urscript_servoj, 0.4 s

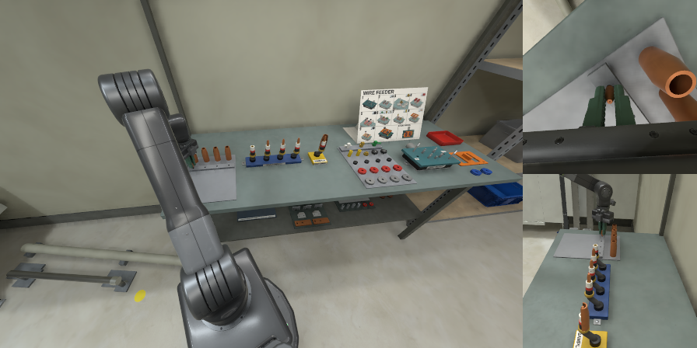R joints -1 49 69 0 62 -37, 648 -58 35, -1 0 -100, 61 -79 0, 11. Torso joints 431. Base. Camera -96 -40 620, 62 -35 -70, -49 -87 0
servoj([-0.0121, 0.8595, 1.2047, 0.0011, 1.0814, -0.6467])
rq_move(230)
set_torso([0.431])
set_base([0.000, 0.000, 0.0000])

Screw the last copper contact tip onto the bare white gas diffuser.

servoj([0.0610, 0.7454, 1.1978, -0.0025, 1.1964, -0.9777])
rq_move(255)
set_base([0.000, 0.000, 0.0001])
